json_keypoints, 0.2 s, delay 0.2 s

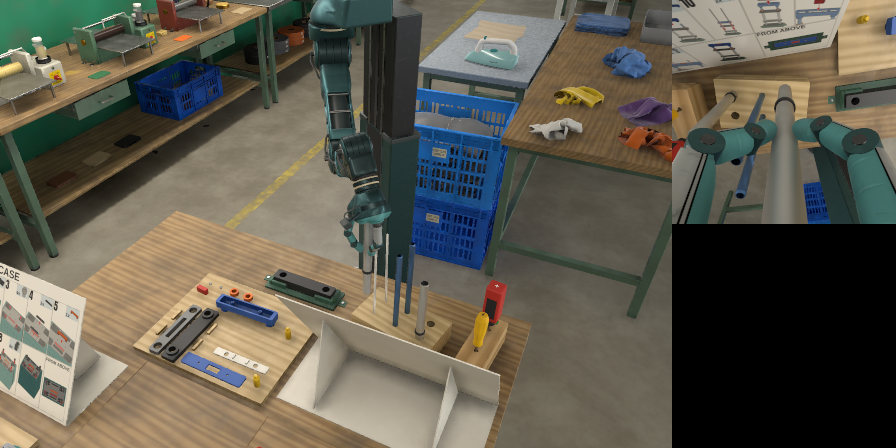R 228 557 339, 0 1 -100, 1 -100 -1, 17, tips 0 -16 152, 15 9 152, -15 8 153. Base. Camera 703 1496 1166, -31 -75 -59, -92 40 -2
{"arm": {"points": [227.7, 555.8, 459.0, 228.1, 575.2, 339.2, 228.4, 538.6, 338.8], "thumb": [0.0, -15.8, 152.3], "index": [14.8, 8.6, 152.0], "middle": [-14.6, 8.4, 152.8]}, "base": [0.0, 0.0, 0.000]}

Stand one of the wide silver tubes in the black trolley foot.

{"arm": {"points": [253.0, 472.2, 398.6, 253.9, 482.6, 278.5, 252.3, 461.1, 278.6], "thumb": [0.0, -4.8, 147.3], "index": [0.8, 1.6, 144.0], "middle": [0.4, -0.6, 144.8]}, "base": [0.1, 0.0, -0.001]}
